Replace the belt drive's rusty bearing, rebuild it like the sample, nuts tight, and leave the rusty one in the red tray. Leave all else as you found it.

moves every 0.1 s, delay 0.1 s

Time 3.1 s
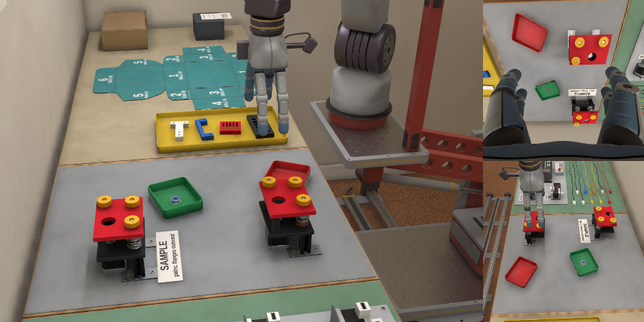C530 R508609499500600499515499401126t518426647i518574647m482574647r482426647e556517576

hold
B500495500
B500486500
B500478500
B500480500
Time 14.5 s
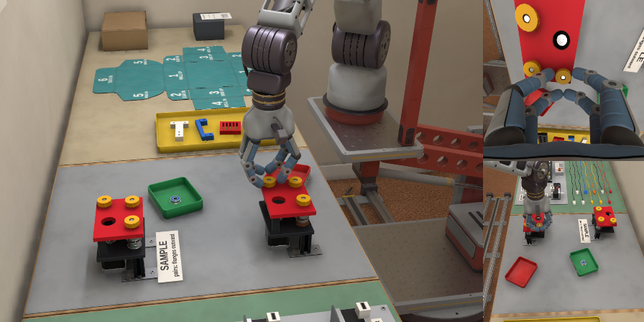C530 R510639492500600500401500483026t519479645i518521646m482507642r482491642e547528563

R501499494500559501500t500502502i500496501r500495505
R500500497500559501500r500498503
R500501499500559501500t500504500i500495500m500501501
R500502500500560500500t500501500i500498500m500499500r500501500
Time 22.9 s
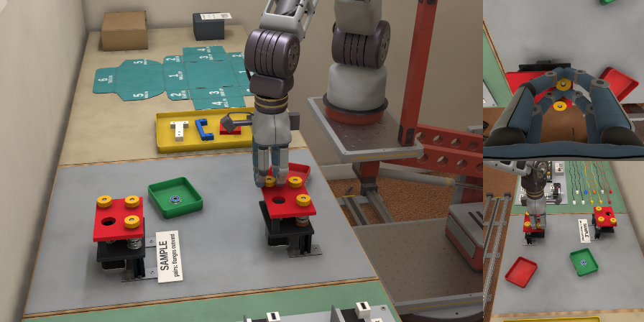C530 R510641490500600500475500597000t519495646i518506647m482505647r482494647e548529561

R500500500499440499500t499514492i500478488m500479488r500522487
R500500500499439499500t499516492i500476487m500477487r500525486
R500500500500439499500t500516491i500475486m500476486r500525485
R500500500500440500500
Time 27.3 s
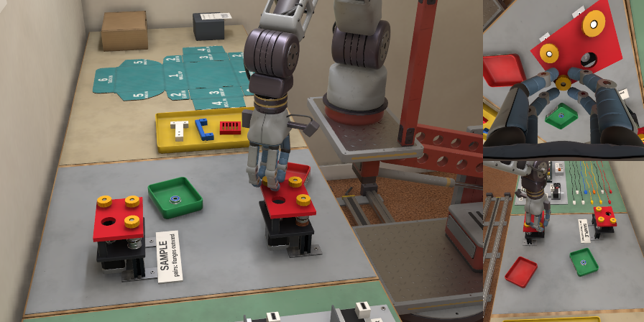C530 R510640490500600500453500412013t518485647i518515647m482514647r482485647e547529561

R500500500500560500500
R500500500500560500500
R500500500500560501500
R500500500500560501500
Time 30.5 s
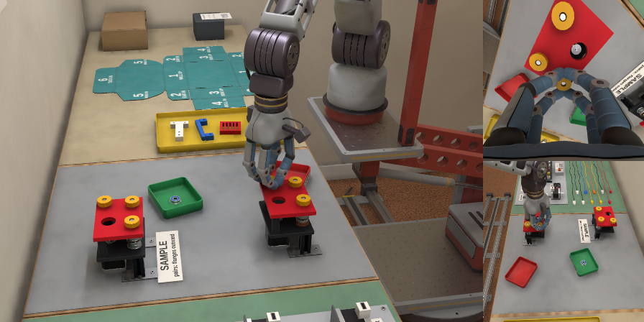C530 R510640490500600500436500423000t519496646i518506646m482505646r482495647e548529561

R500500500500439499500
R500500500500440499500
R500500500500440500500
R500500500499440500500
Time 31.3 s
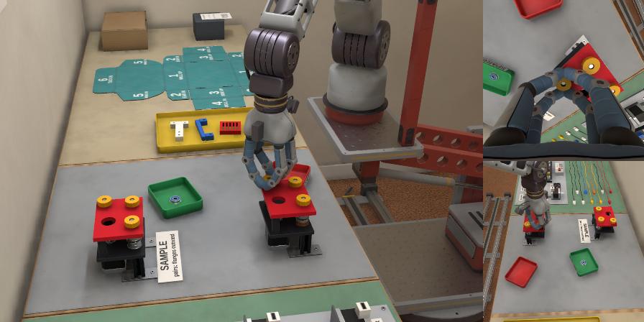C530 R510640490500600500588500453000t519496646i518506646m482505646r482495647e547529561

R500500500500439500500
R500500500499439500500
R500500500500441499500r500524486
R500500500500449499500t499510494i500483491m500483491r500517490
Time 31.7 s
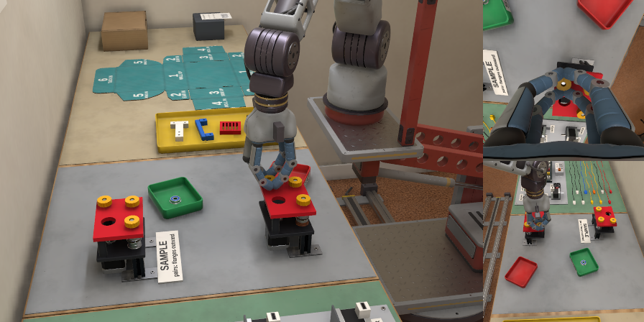C530 R510640490500600500592500539000t519496646i518506646m482505646r482495647e548529561

R500500500500460500500t499498498i500497497m500498497r500502497
R500500500500477500500t500491500i500507500m500508500r500492500
R500500500500491500500t500491501i500509501m500509501r500491501
Ri500508501m500508501r500492501
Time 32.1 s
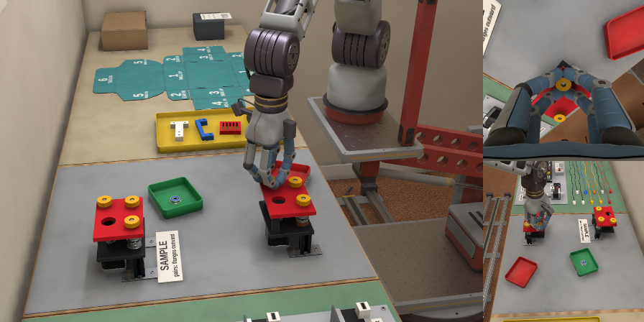C530 R510640490500600500564500577002t519491645i518508646m482508646r482492646e548529561

hold
R500500500500503500500
R500500500500516500500
R500500500500531500500
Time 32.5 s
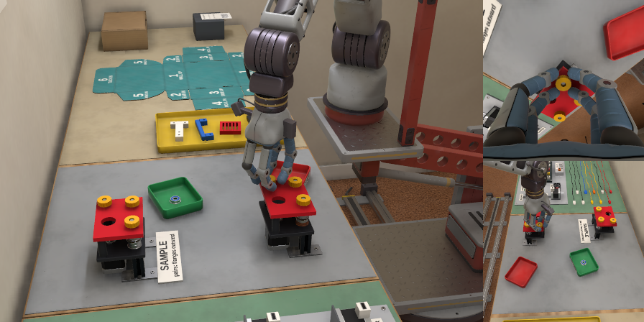C530 R510640490500600500566500575013t519486647i518515646m482515647r482485647e548529561

R500500500500545501500
R500500500500555501500
R500500500500559501500
R500500500500560500500
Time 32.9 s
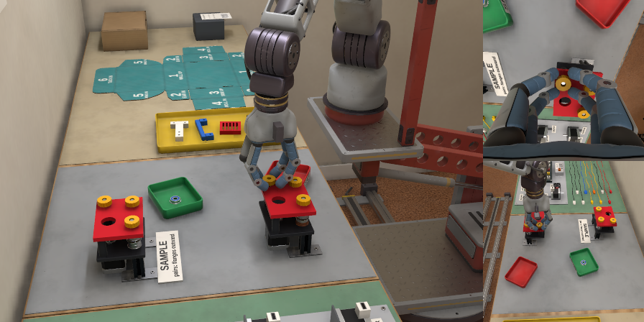C530 R510640490500600500599500515013t519486647i518515646m482515647r482485647e548528561

R500500500500561500500
R499500500500561500500
R500500500501560501500
R500500500501560501500
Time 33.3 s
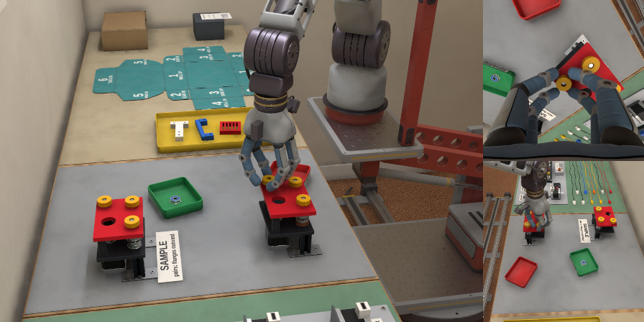C530 R510640490500600500574500433013t519486647i518515646m482515647r482485647e548528561

R500500500500560500500
R500500500500561500500
R500500500500561501500
R500500500500560501500
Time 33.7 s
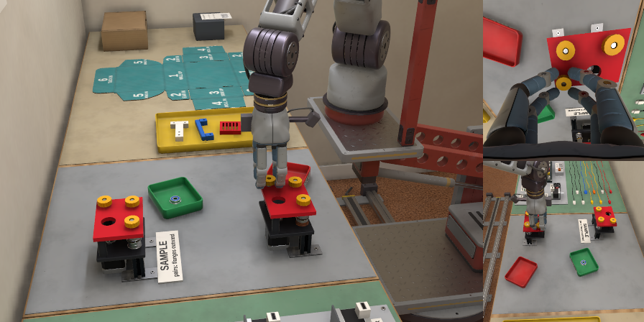C530 R510640490500600500495500400013t519486647i518515646m482515647r482485647e547529561

R500500500500560501500
R500500500500560501500
R500500500500560500500
R500500500500560500500
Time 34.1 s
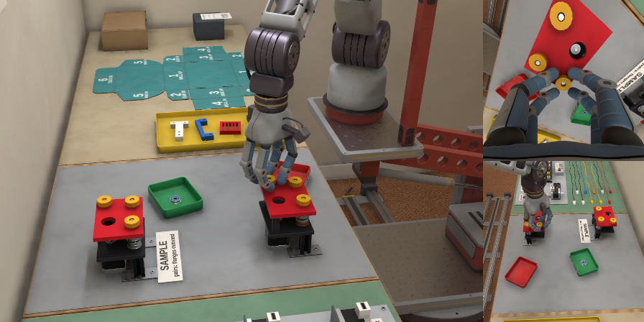C530 R510640490500600500420500440013t519486647i518515646m482515647r482485647e548529561

R500500500500561501500
R500500500500561501500
R500500500500560501500
R500500500500560500500
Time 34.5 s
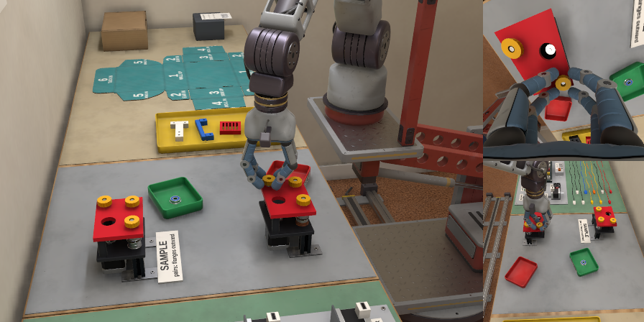C530 R510640490500600500403500524013t519486647i518515646m482515647r482485647e548529561

R501500500500560500500
R500500500500561501500
R500500500501561501500
R500500500500559500500t500502500i500499500m500498500r500502500
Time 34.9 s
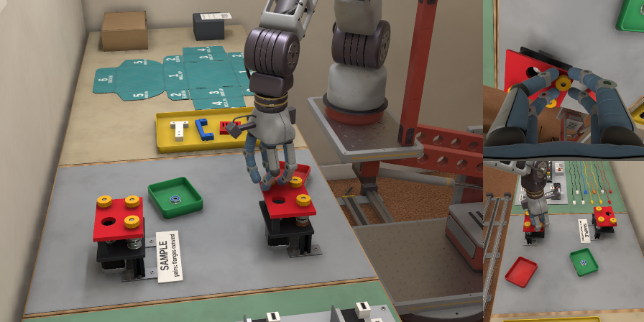C530 R510640490500600500457500590013t519486647i518515646m482515647r482485647e548528561

R500500500500551500500t500505500i500495500m500495500r500505500
R500500500500540501500t500505500r500505500
R500500500501523501500t500505500i500495500m500495500r500505500
R500500500500508500500t500505500i500495500m500495500r500505500
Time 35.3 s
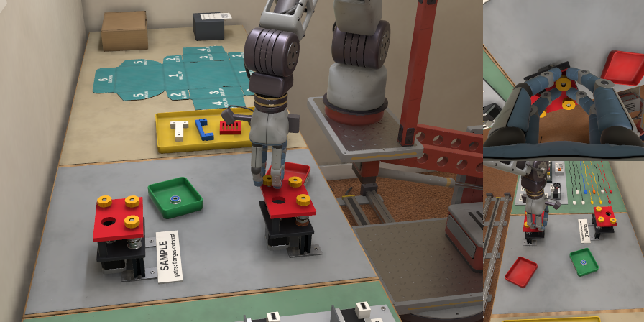C530 R510640490500600500523500597005t519490647i518511647m482511647r482489647e548528561

Rt500505500i500495500m500495500r500505500
R500500500500500500500i500495500m500495500r500505500
Rt500505498i500494497m500494497r500507497
Rt500510496i500487494m500486494r500514494
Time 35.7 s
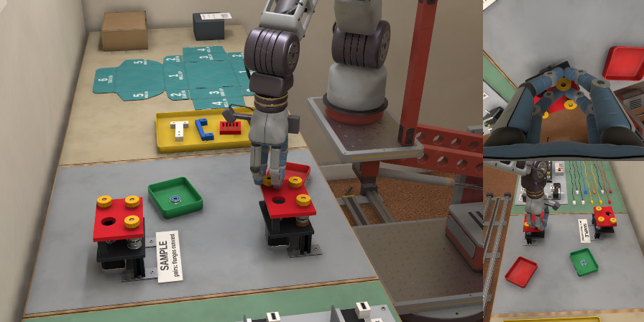C530 R510640490500600500526500596000t519494647i518508647m482508647r482493647e548529561

R500500500500497500500t500514493i500481490m500481490r500519490
R500500500500484500500
R500500500500469500500
R500499500500455499500
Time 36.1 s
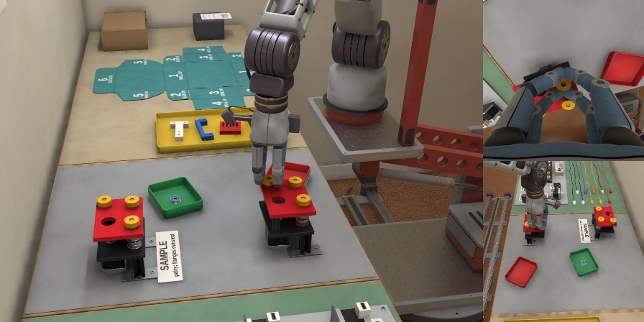C530 R510640490500600500511500599000t519496647i518507646m482505646r482495647e548529561

R500499500500445499500
R499500500500441499500t499513493i500480490m500481490r500519490
R500500500500440499500t499515492i500478488m500479488r500521488
R500500500499440499500t499516491i500476487m500477487r500524487
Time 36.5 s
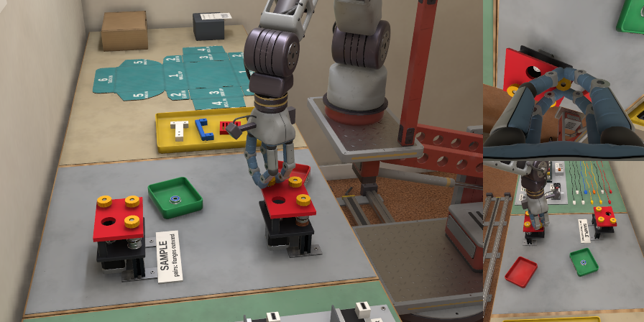C530 R510640490500600501437500577000t519496646i518507646m482505646r482495647e547529561

R500499500499439499500t500517491i500475486m500476486r500525486
R500499500500439500500
R500500500500439500500
R500500500500440499500
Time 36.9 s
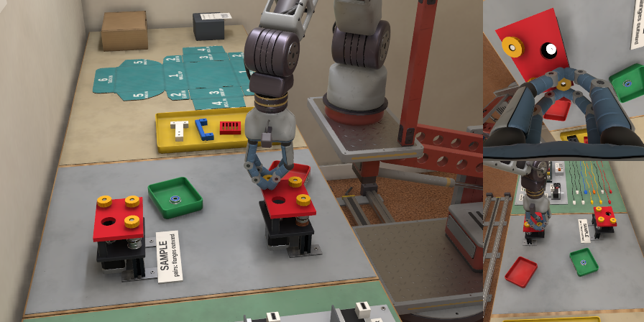C530 R510640490500600500400500500000t519496646i518506646m482505646r482495646e548529561

R500499500500440499500
R500499500500440499500
R500500500500439499500
R500500500500439499500
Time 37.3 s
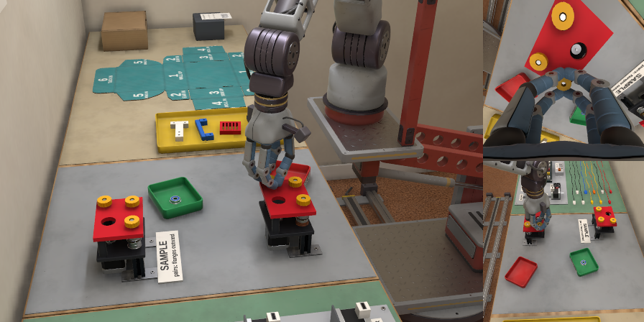C530 R510640490500600500436500423000t519496646i518506646m482505646r482495646e548529561

R500499500499440499500
R500499500499440499500
R500500500500439500500
R500500500500439500500
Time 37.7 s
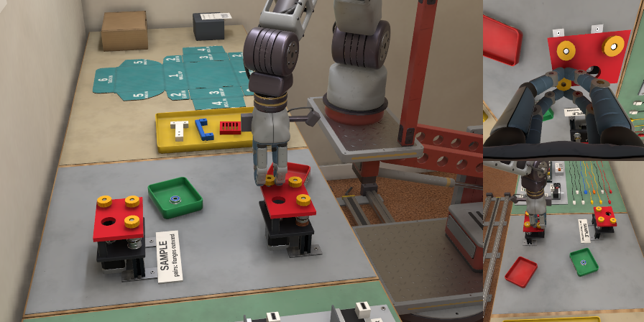C530 R510640490500600500520500402000t519496646i518507646m482505646r482495646e547528561

R500499500500440499500
R500499500500440499500
R500500500500439500500
R500500500500439500500
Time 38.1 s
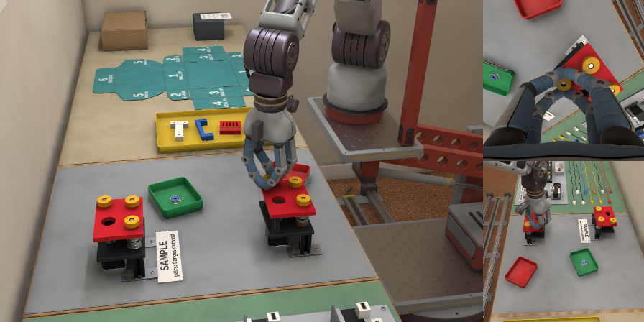C530 R510640490500600500588500453000t519496646i518507646m482505646r482495646e547529561

R500499500500440499500
R500499500500440499500
R500500500500441499500m500477487r500524486
R500500500500448500500t499510494i500483491m500484491r500517491
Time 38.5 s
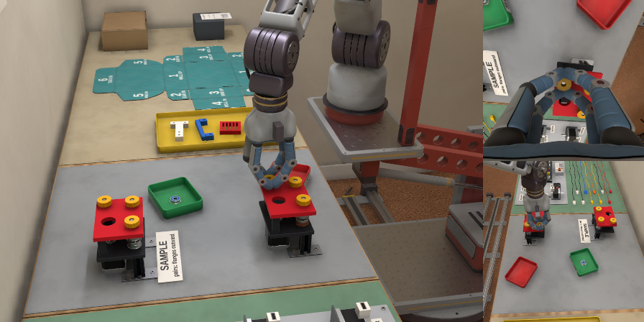C530 R510640490500600500592500538000t519496646i518507646m482505646r482495646e548529561

R500500500500460500500t499498498i500497497m500498497r500502497
R500499501500477500500t499490500i500507500m500508500r500492500
Rt500490500i500508500m500509500r500491500
Rt500492501m500508501r500492501
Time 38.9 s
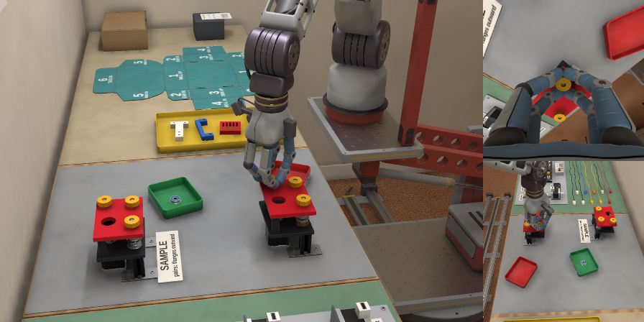C530 R510640490500600500564500577002t518491646i518509646m482509645r482492646e548529561

R500501500500500500500i500504501
hold
R500500500500502500500
R500500500500514500500
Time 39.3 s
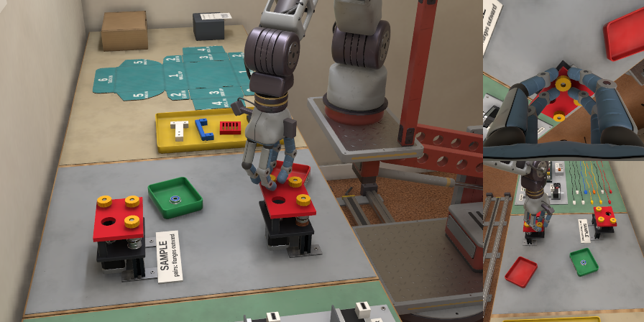C530 R510640490500600500564500577014t519485646i518514647m482515646r482486647e548529561

R500500499500528500500
R500500500500542500500
R500500500500550501500
R500500500500554501500
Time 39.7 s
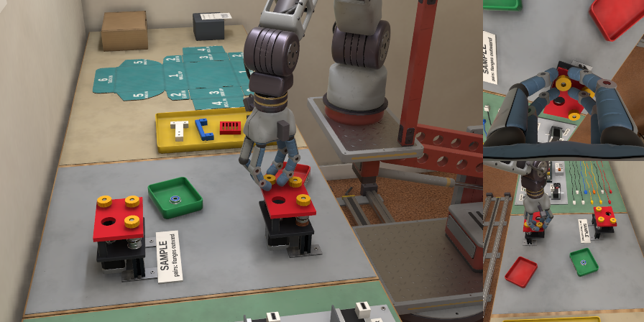C530 R510640490500600500592500540014t519485646i518515647m482515646r482485647e548529561

R500500500500555500500t500498500i500502500m500502500r500498500
R500500500500555500500t500495500i500506500m500506500r500494500
R500500499500555501500t500493500i500508500m500508500r500492500
R499500499500555501500r500494500
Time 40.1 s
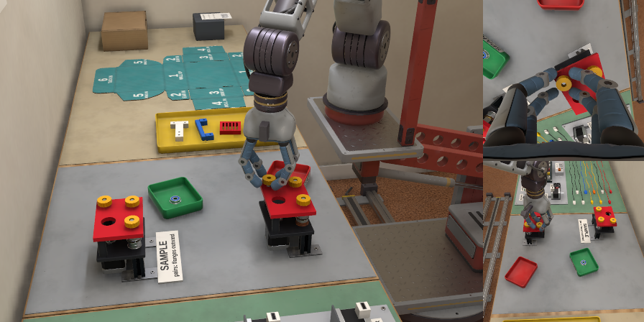C530 R510640490500600500593500462020t519482647i518518647m482518646r482482647e548528561

R497500499500555500500
R496500499500555500500
R496500500500555500500
R495500502500555501500
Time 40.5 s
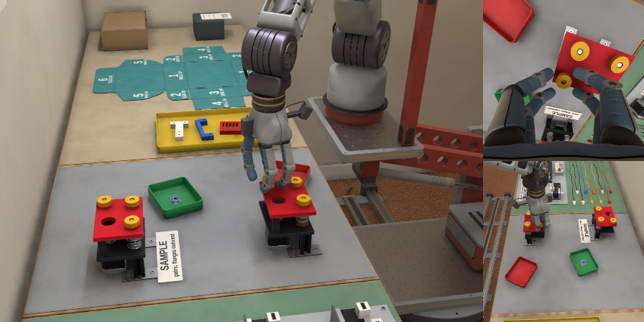C530 R509640489500600500537500407029t519478647i518523647m482523646r482478647e547529561

R495500504501555501500
R497500506500555500500
R498500507500555500500
R500500508500555501500
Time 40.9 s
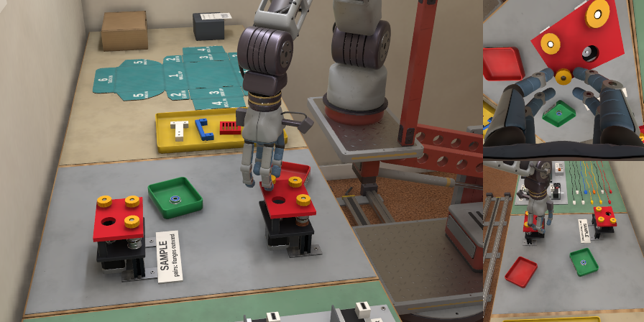C530 R508640491500600500458500409029t519478647i518523647m482523646r482478647e546529562

R503501507500555501500
R506500505500555500500
R507500504500554500500t500502500i500498500m500499500r500502500
R506499502500547501500t500505500i500494500m500495500r500505500
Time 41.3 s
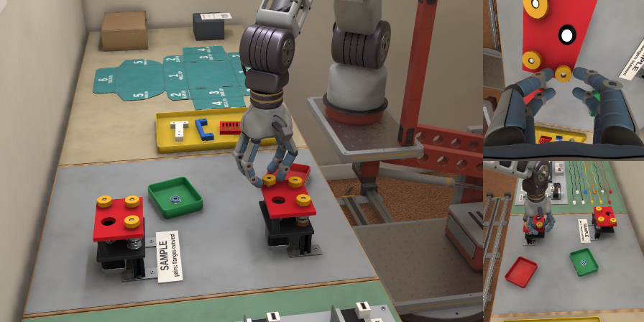C530 R509640494500600500405500467029t519478647i518523647m482523646r482478647e547527564

R505500501501537500500t500508500m500492500r500509500
R503501500501521500500t500505500i500494500m500490500r500505500
Rt500499500i500499500m500496500r500505500
R500500500500501500500m500496500r500504500
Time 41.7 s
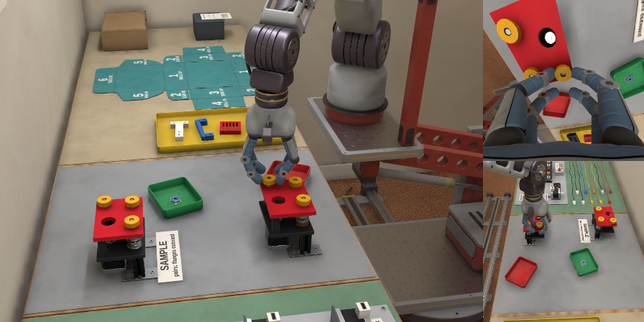C530 R511640494500600500401500511022t518481647i518519647m482515646r482485647e548527564

Rt500508498i500490497m500495498r500507498
R500500500500498500500t500514495i500483493m500488494r500513494
R498500500500486500500t500518493i500478490m500483491r500517491
R496500500500472500500m500487494
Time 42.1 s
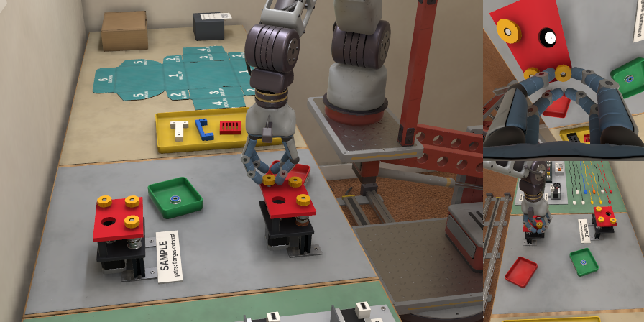C530 R511640494500600500400500508020t518482647i518518647m482507643r482494644e548527564

R493500499500459499500t500516494i500478491r500510495
R492500498500450499500
R493500496499446499500
R494500494499446500500
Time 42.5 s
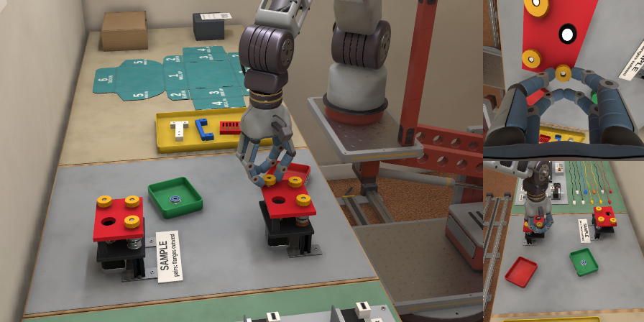C530 R508640494500600501415500448019t519483647i518518647m482506643r482495643e547527563

R495500493500446500500
R496500493500445500500
R498500492500445499500
R499500492500445499500
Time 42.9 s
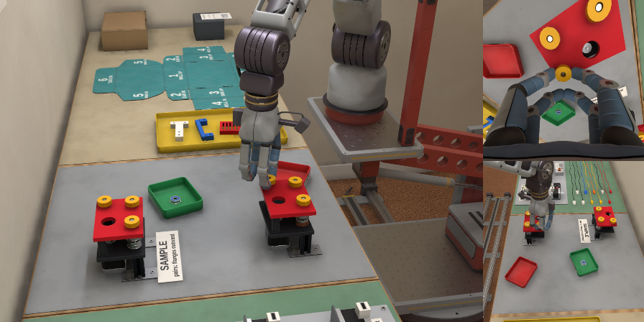C530 R506640491500600500478500403019t518483647i518518647m482506643r482495643e546529562

R501500491500446499500
R503499492500446499500
R504500493499445500500
R505500494499445500500
